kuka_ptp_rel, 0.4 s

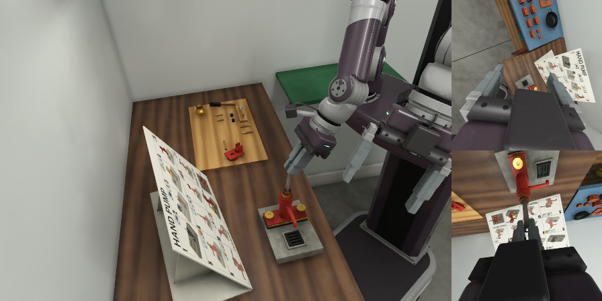R joints -26 2 30 112 121 -28 104, 440 -103 224, 47 -22 -85, 44 90 1, 11. L joints -6 11 -6 104 0 41 36, 518 142 402, 50 -5 -86, 42 -86 30, 94. Torso joints 694. Base. Camera 909 292 815, -43 -62 -66, -77 63 -8

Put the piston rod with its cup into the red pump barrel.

R: PTP_REL {A1 1.31, A2 2.12, A3 -2.32, A4 -0.16, A5 4.17, A6 0.86, A7 -4.89}
R: GRIP(0.3)
